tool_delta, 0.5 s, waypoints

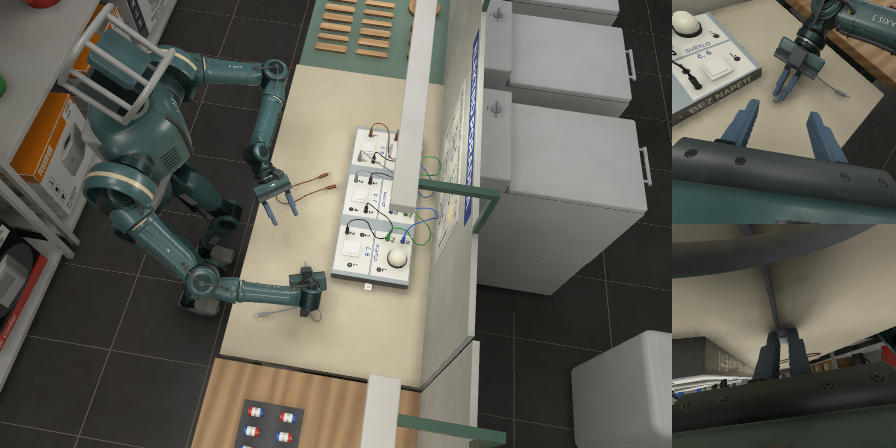R -49 1556 651, -9 71 70, -99 1 -13, 12. L -114 1401 764, 41 59 -69, -86 -1 -51, 60. Base. Camera 1572, 3 88 47, 100 -3 0

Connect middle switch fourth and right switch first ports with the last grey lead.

R463507462492515491488 L500500500 B500500500
